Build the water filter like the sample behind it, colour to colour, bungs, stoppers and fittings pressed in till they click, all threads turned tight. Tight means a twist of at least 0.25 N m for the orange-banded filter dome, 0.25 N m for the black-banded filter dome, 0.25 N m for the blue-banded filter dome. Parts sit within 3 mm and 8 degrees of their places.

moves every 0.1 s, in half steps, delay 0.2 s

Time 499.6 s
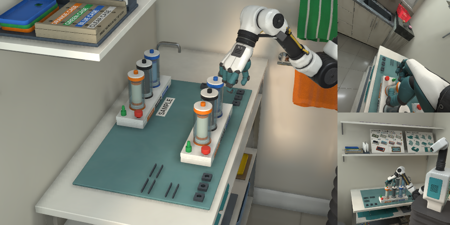C531 R554708624500600500441500419030t516516607i516578607m506544574r490540566l479540559e627708657

hold
hold
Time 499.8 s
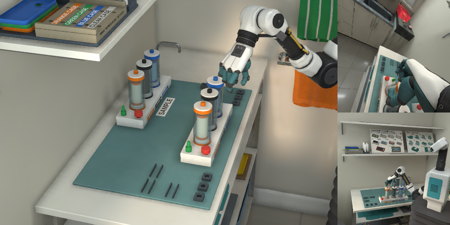C531 R554708624500600500441500419030t516516607i516578607m506544574r490540566l479540559e627708657

done
